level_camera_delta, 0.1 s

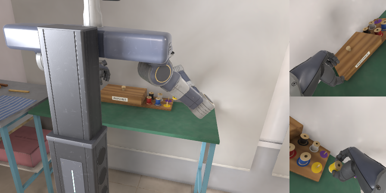R 217 523 1262, 4 99 13, 28 -14 95, 27, tips 15 24 124, 23 65 125, 6 67 125, -10 43 56, -22 41 51. L -248 469 1307, 3 99 10, -47 10 -88, 45, tips 15 -16 125, 20 -77 125, 4 -76 125, -12 -77 121, -27 -79 109. Base. Camera 631, 1 40 92, 100 -4 0

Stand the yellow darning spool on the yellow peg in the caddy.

R471503508500495500485t501510498i499495499m500496499r500500500l500500500 L500500500500500500499t500500500i500500500m500500500l500501500
